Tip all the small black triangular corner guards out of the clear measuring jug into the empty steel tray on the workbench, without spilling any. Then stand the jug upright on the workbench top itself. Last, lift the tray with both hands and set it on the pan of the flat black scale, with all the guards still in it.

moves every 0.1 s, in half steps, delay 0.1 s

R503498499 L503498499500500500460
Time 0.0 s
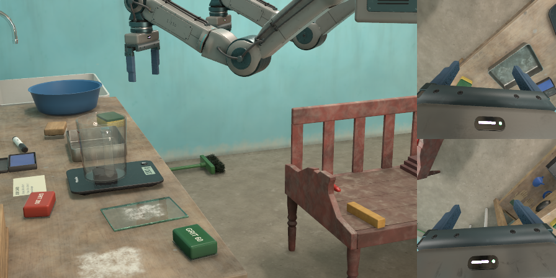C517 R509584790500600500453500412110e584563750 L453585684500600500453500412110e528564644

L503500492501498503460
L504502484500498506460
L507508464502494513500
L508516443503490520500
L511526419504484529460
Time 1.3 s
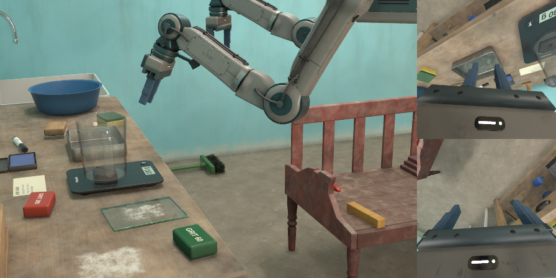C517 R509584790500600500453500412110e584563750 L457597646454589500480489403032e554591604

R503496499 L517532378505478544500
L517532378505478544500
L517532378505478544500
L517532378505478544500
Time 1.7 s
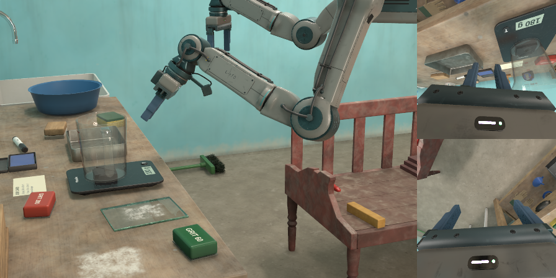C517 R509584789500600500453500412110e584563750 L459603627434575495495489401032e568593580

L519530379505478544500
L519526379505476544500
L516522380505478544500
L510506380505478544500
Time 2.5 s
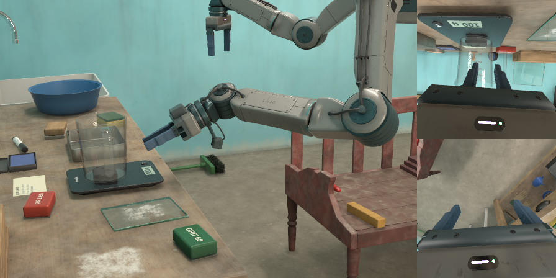C517 R509584789500600500453500412110e584563750 L462607591411540480521498402032e585582549

L489454443502488524500
L493468466501492515500
hold
L500490494
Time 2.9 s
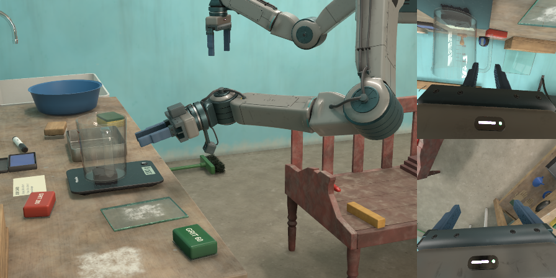C517 R509584789500600500453500412110e584563750 L459601580407527474528503404032e583576541

hold
hold
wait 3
L506494500
hold
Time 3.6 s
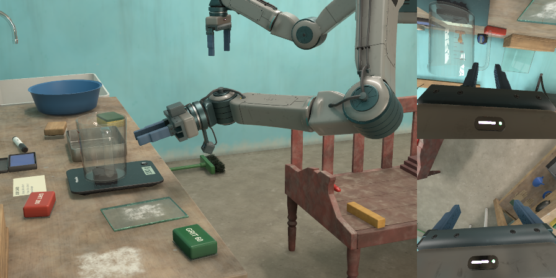C517 R509584789500600500453500412110e584563750 L459600579407525473529504404032e583576541

L506494500
hold
hold
L494498498
L486502493
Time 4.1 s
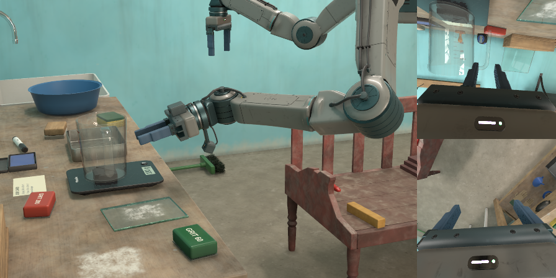C517 R509584789500600500453500412110e584563750 L459599579407526473529504404032e583575541

L467508486500502500500
L452514480
L434518476500504500500
L427518473
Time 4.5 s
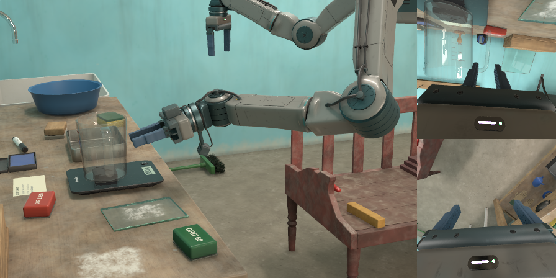C517 R509584789500600500453500412110e584563750 L454601577407526473528504404032e579575542

L430518476
L441514481
L458510487
L473504492
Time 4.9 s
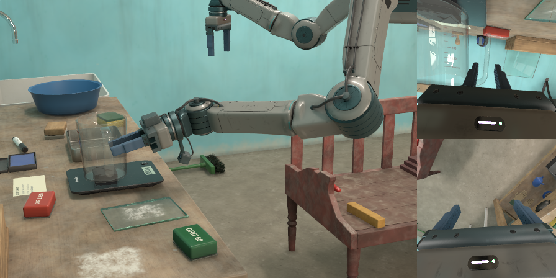C517 R509584789500600500453500412110e584563750 L443604573407526474527504404032e574576545

L486500497
hold
hold
L503498499500500500468
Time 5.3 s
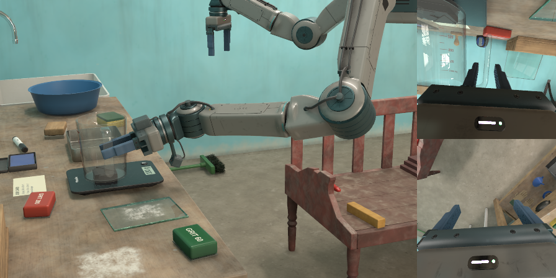C517 R509584789500600500453500412110e584563750 L439605572407526474527504404032e571577547

hold
hold
L504496501
hold
hold
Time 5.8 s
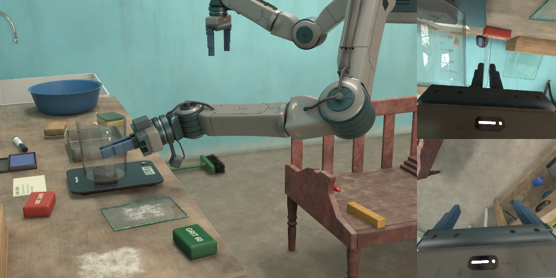C517 R509584789500600500453500412110e584563750 L440605572407526474527504404009e571577546

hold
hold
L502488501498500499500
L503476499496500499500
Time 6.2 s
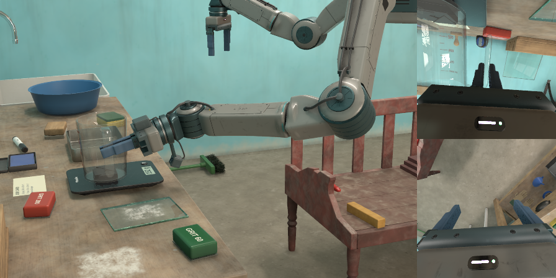C517 R509584789500600500453500412110e584563750 L440605572407526474527503404009e571577547

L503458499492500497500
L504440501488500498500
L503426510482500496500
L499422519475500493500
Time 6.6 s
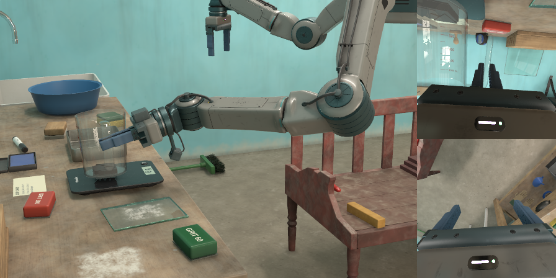C517 R509584789500600500453500412110e584563750 L440598572407526473527497404012e570574544

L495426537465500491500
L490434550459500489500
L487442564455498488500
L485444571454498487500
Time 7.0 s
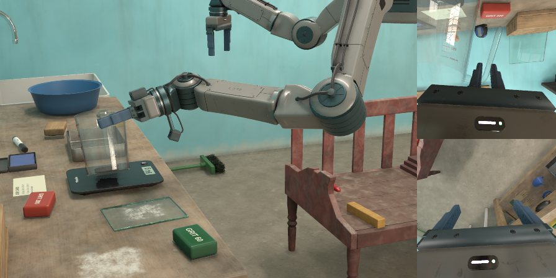C517 R509584789500600500453500412110e584563750 L438588579409525468527476407017e566577549

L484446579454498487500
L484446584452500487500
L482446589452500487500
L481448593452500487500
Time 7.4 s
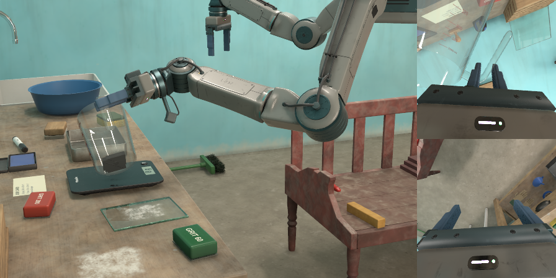C517 R509584789500600500453500412110e584563750 L435581589411523461525454415020e562583562

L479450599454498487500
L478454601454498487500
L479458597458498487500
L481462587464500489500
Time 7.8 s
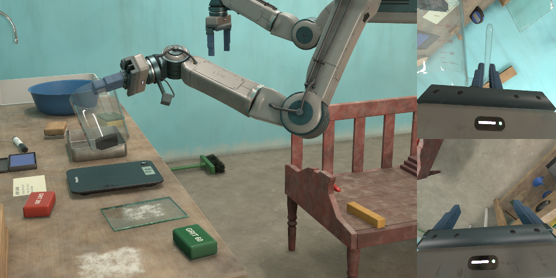C517 R509584789500600500453500412110e584563750 L431574605413519455521432430010e556589584

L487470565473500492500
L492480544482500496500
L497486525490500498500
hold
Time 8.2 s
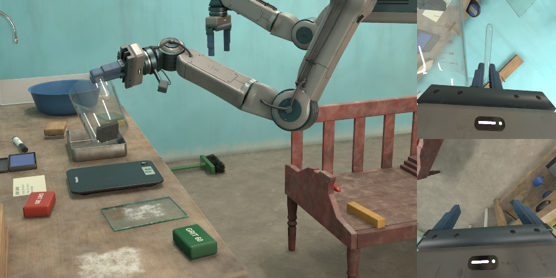C517 R509584790500600500453500412110e584563750 L429570616414516452518421442010e552590602

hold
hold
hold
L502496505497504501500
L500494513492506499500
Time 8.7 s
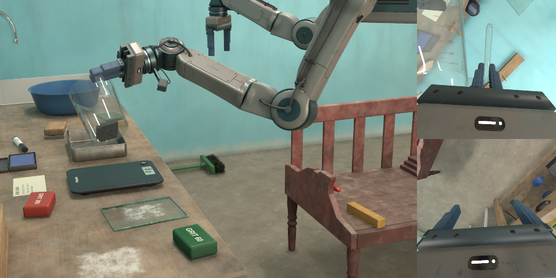C517 R509584789500600500453500412110e584563750 L428570616413515452518420442010e552590602

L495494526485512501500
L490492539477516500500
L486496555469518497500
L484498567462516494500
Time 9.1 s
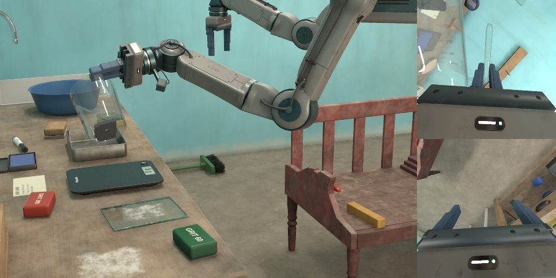C517 R509584789500600500453500412110e584563750 L427569621410511457513414450010e553591605

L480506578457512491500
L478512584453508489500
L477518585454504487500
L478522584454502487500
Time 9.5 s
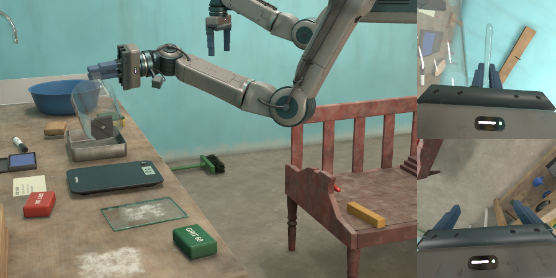C517 R509584789500600500453500412110e584563750 L423572634409506460506404472010e552590616

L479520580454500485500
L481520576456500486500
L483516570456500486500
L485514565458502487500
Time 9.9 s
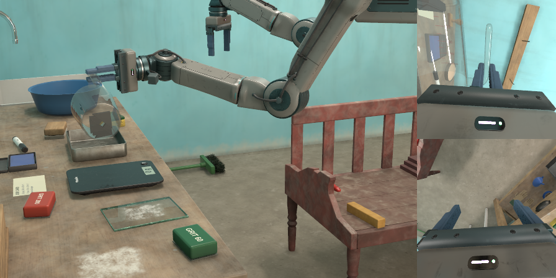C517 R509584789500600500453500412110e584563750 L419575646409503459499400497010e550587628

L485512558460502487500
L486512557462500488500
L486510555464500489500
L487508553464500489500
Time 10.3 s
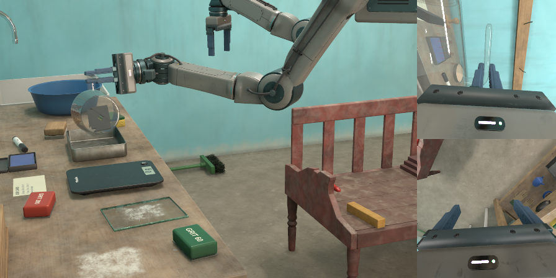C517 R509584789500600500453500412110e584563750 L416578655409500459492402518010e547583635

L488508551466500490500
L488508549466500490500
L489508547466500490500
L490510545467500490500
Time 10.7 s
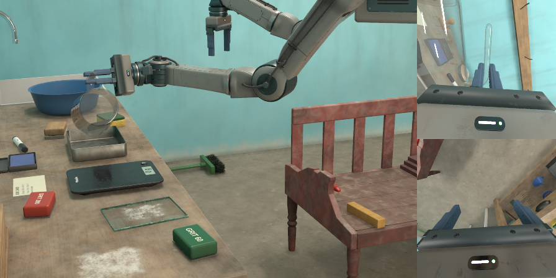C517 R509584790500600500453500412110e584563750 L414580663409498459487407534010e544580640

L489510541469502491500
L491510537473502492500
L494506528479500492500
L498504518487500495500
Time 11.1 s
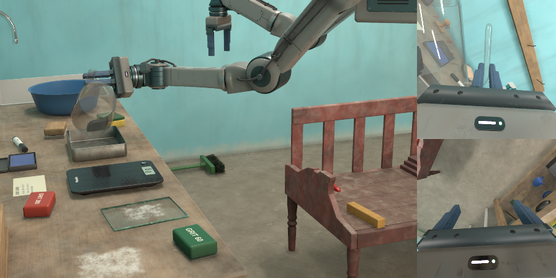C517 R509584790500600500453500412110e584563750 L412582669409495460483415549010e541575645

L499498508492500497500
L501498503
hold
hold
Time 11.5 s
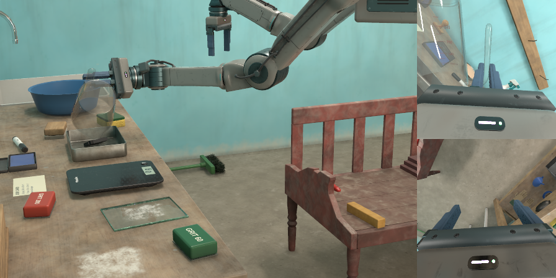C517 R509584790500600500453500412110e584563750 L412583671408495460481417553010e540573646

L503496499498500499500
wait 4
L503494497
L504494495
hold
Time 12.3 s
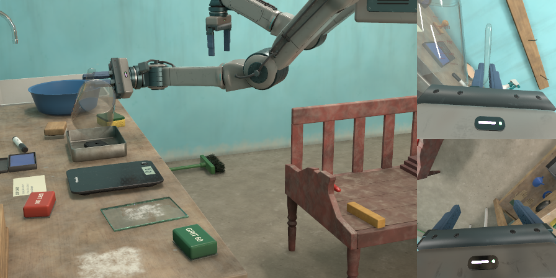C517 R509584790500600500453500412110e584563750 L412583671408495460481417553010e540573646

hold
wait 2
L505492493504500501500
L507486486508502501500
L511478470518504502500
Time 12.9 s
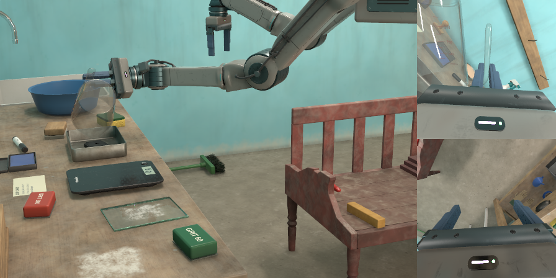C517 R509584790500600500453500412110e584563750 L412582671408495460481417552010e540574646

L515470454528508506500
L519462441537508509500
L523460432543506511500
L524460428546504513500
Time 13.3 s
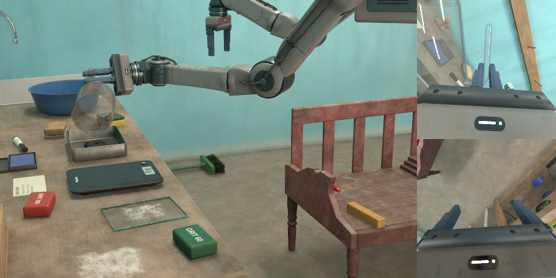C517 R509584790500600500453500412110e584563750 L414579664407499463485409539010e545580639

L525464426548502515500
L526470422550500516500
L526472418550500516500
L527474410550498516500
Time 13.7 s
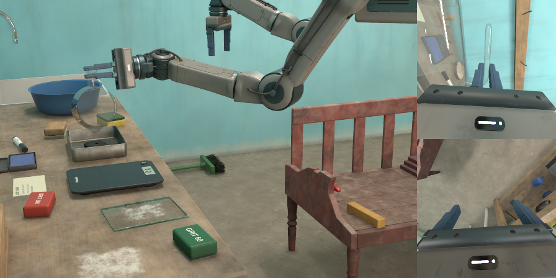C517 R509584790500600500453500412110e584563750 L417574652407502464493401513010e549586629

L526476401550498516500
L526478394550498516500
L527482393549498518500
L527486393549498518500
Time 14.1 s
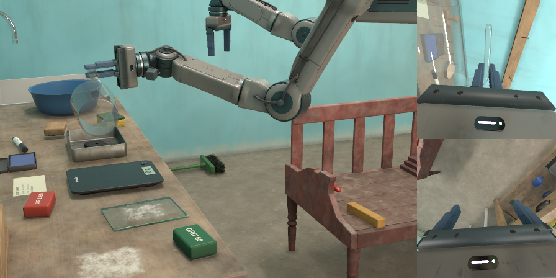C517 R509584789500600500453500412110e584563750 L420571639407504464500401489010e551589619

L526490394549498518500
L524494394550498516500
L524498394550498516500
L523504389550496516500
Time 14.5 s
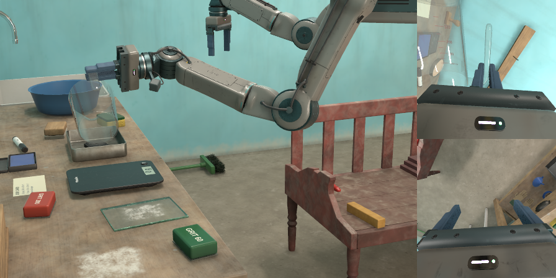C517 R509584789500600500453500412110e584563750 L424570620407505465511409459010e554591597

L524510383549496518500
L523516372549494518500
L524520366549494518500
L523524361549494518500
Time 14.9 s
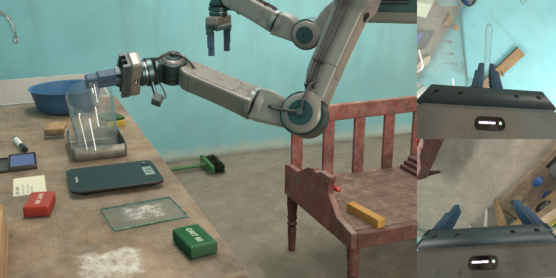C517 R509584789500600500453500412110e584563750 L427572604407506464518423439010e557589581

L522526363549494518500
L521530367549494518500
L520530371549494518500
L518532375548494520500
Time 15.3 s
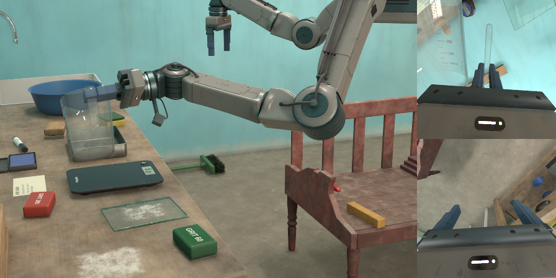C517 R509584789500600500453500412110e584563750 L430576582407507463527444422010e561581558

L518534376546494519500
L516534376543494518500
L515534371539494516500
L515532365533492514500
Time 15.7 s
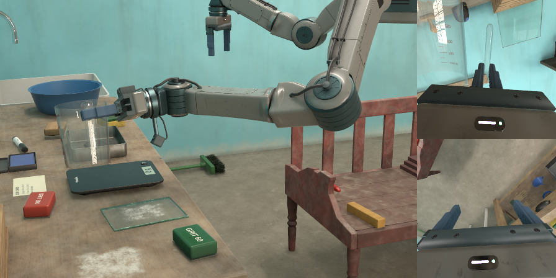C517 R509584789500600500453500412110e584563750 L433583559408507462534471411010e565567539

L516532359529492513500
L513530354526492512500
L514530352524492511500
L514532352522492510500
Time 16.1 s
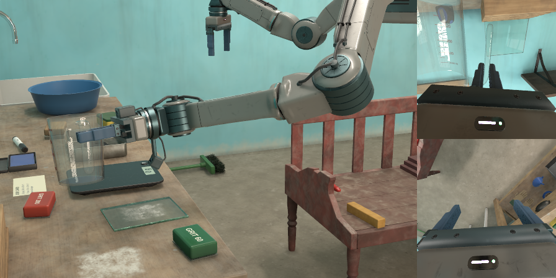C517 R509584789500600500453500412110e584563750 L434589537409507460539488409010e566556529

L513536354518492509500
L513540364514492507500
L512538381509492505500
L511532410
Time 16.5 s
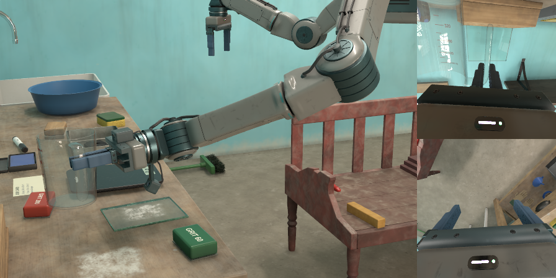C517 R509584789500600500453500412110e584563750 L436596514410506457543498410010e566552526

L510522438
L506512466502498501500
L506502485
hold
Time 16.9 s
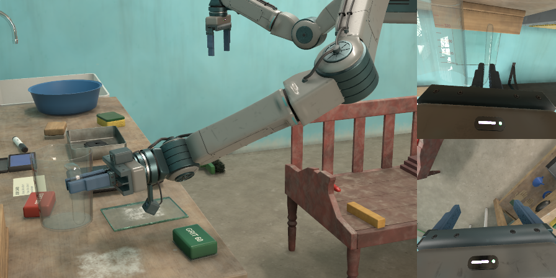C517 R509584789500600500453500412110e584563750 L436600504411506455545500411010e566553526

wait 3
L503494503
hold
hold
L503494503
hold
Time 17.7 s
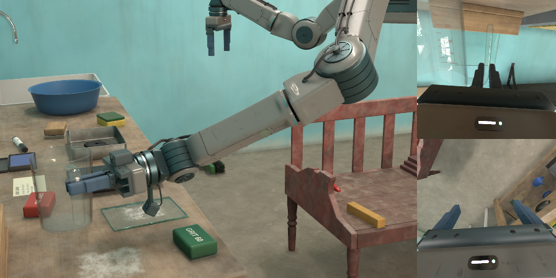C517 R509584789500600500453500412110e584563750 L437600504411507455545500411010e566553527

hold
L504498501504500501500
L502504501
L502510501
L502516501503500503500
L504520501
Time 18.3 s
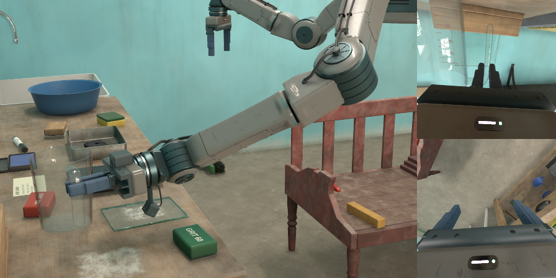C517 R509584789500600500453500412110e584563750 L436601504411507455545501411010e566555528

L504522501504498501500
L503516503
L502508501502498501522
L504502501
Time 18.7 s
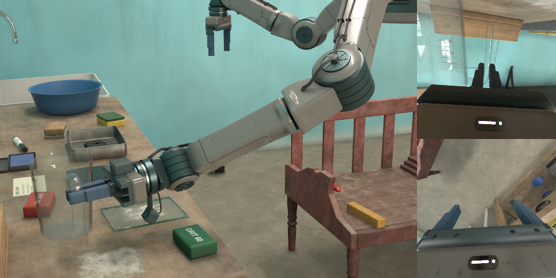C517 R509584789500600500453500412110e584563750 L436605504411507454546502411010e565558530

hold
hold
hold
hold
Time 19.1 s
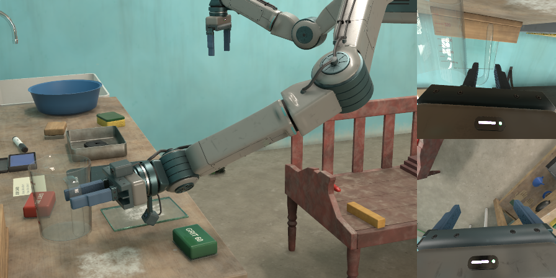C517 R509584789500600500453500412110e584563750 L436606504411507454546503411032e565559531

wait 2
L511494506
L523494513500502500504
L546492525
L565492537501500498500
